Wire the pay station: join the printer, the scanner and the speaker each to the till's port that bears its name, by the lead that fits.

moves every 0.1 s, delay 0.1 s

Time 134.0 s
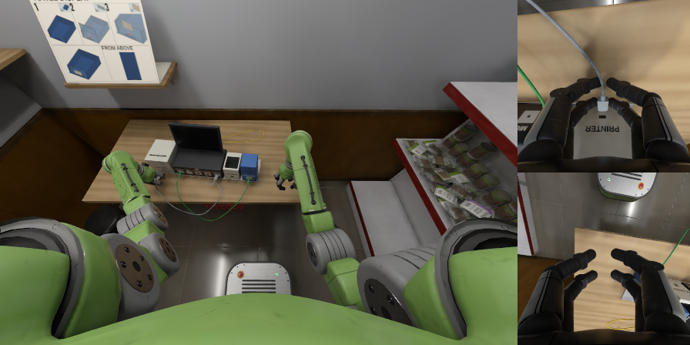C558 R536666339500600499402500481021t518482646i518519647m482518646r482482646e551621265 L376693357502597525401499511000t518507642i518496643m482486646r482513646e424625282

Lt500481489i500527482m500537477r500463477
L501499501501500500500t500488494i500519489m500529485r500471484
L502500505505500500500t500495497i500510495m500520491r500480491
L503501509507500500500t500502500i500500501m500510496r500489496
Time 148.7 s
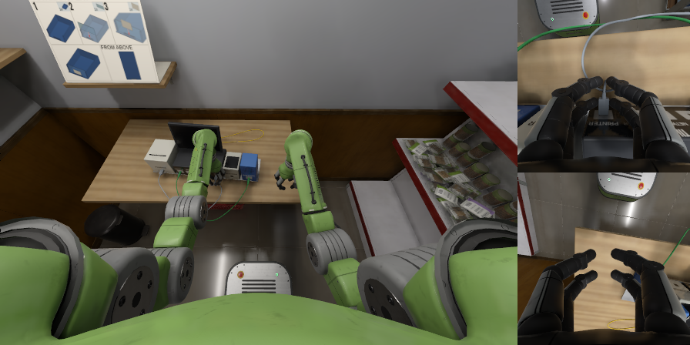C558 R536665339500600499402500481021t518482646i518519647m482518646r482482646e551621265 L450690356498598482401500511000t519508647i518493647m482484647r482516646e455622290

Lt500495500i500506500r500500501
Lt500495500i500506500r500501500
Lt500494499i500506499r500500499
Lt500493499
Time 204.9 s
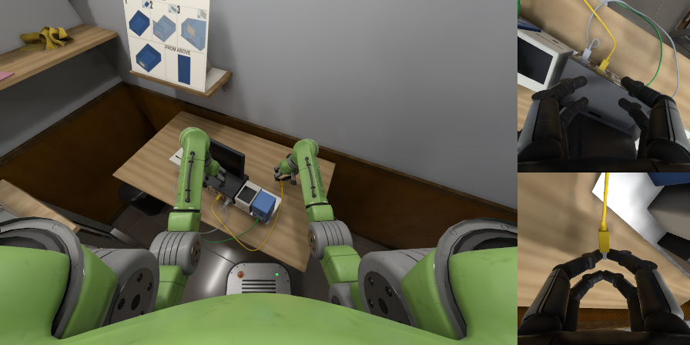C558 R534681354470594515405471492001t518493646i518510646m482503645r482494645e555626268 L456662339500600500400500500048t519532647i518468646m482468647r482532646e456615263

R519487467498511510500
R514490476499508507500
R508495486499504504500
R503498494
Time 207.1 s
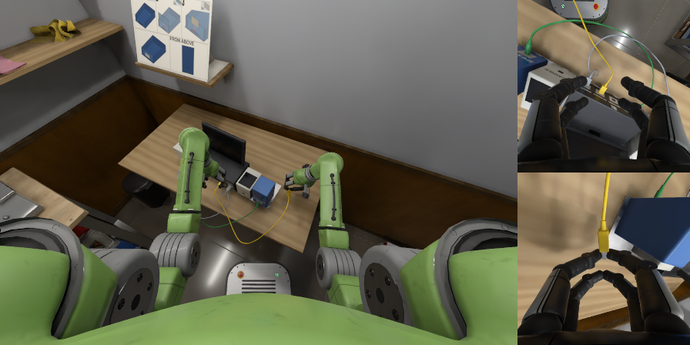C558 R541677343462591517408461504002t518492647i518510646m482504646r482493646e557627253 L456661338500600500400500500048t519532647i518468646m482468647r482532646e456615259

B450500501
B461500501
B474500500
hold
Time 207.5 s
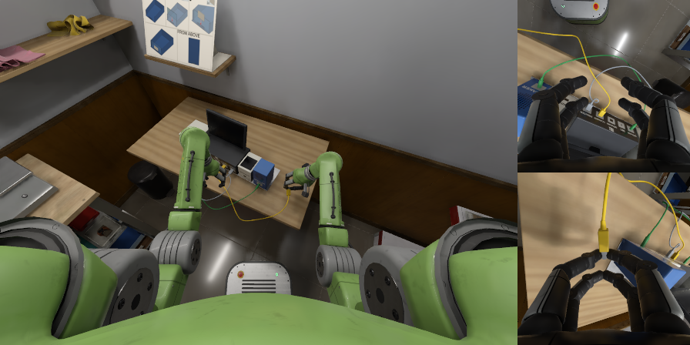C557 R541677345462591517408461504002t518492647i518510646m482504646r482493646e557627259 L456661340500600501400500500048t519532647i518468646m482468647r482532646e456615265

hold
hold
hold
hold
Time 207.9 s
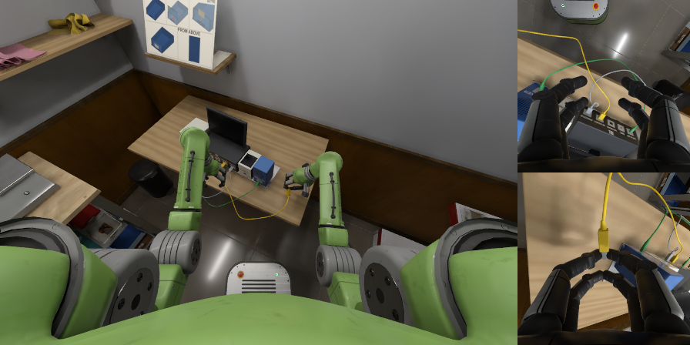C558 R541677344462591517408461504002t518492647i518510646m482504646r482493646e557627256 L456662339500600500400500500048t519532647i518468646m482468647r482532646e456615263

hold
hold
hold
hold
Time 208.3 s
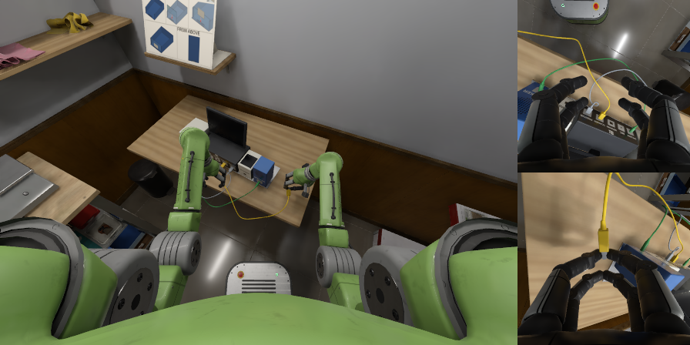C557 R541677344462591517408461504002t518492647i518510646m482504646r482493646e557627257 L456662339500600500400500500048t519532647i518468646m482468647r482532646e456615264

hold
hold
hold
hold
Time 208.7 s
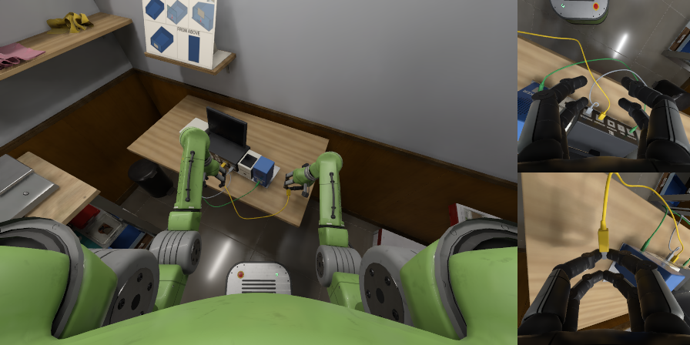C558 R541677344462591517408461504002t518492647i518510646m482504646r482493646e557627256 L456662338500600500400500500048t519532647i518468646m482468647r482532646e456615262

R498499497
R487499495500503502500
R474500492500507505500 L501500499500501499500
R460500487501510508500 L504503498502504493500
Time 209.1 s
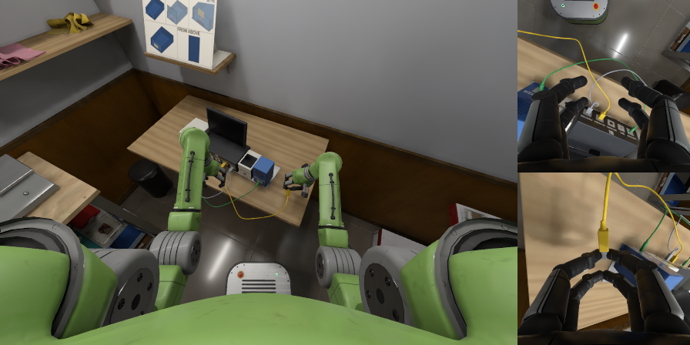C558 R537677343461590518409459507002t518492647i518510646m482504646r482493646e556627254 L456662339500600500400500500048t519532647i518468646m482468647r482532646e456615263

R451500484502512510500t500516492i500477489m500480489r500520490 L508506497505509486500
R444499482502513511500t500519490i500473486m500476486r500524487 L512510495507513478500
R442499483503514511500t500522488i500470483m500473482r500527483 L515512495507515473500
R442500492504515512500t500524486i500466479m500469479r500531480 L517515496505516470500
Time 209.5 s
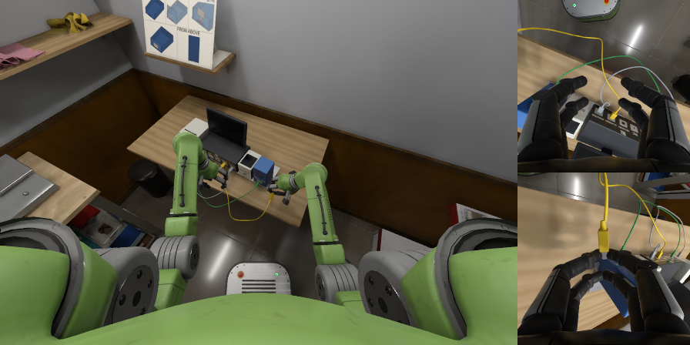C558 R517677337454584527417448521002t518492647i518510646m482504646r482493646e556629242 L461665338523597505404522514048t519532647i518468646m482468647r482532646e454619259

R445502503505515512500t500527483i500463475m500466475r500534476 L518515497503515469500
R453502516505514512500t500529481i500460472m500463472r500537473 L517514498500513471500
R464502524504512510500 L515512499498511475500
R476501526504509508500m500464472 L512510499498508480500
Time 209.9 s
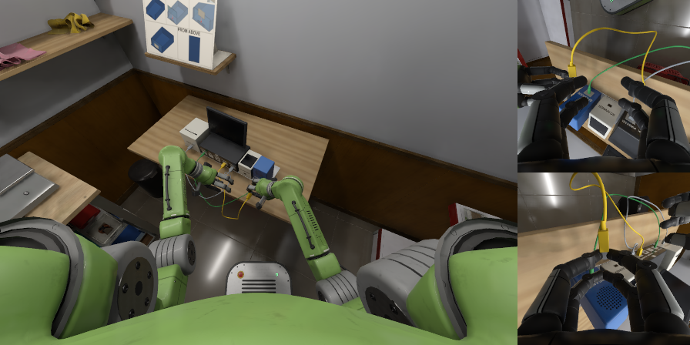C558 R496678340449575542432435533001t518493646i518510646m482503645r482494645e556631243 L469670337561579499425558533048t519532647i518468646m482468647r482532646e451621264

R484501521503506506500t501528482 L509507498498505485500
R492500511502503503500 L505503497499503492500
R498499503
Rt500526484i500463475m500467475r500534476 L501499498500500500500
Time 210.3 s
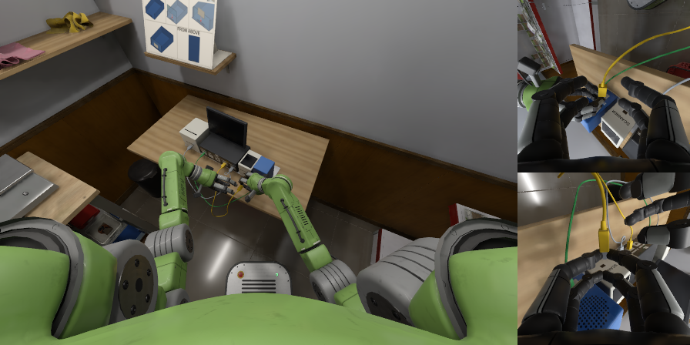C558 R490678347448570548439430536001t519493646i518510646m482503645r482494645e554632246 L473673336574567493440571537048t519532647i518468646m482468647r482532646e449621267

Rt500520489i500470483m500474483r500527484
Rt500514494i500479490m500482491r500518491
Rt500513494m500483491
Rr500518491
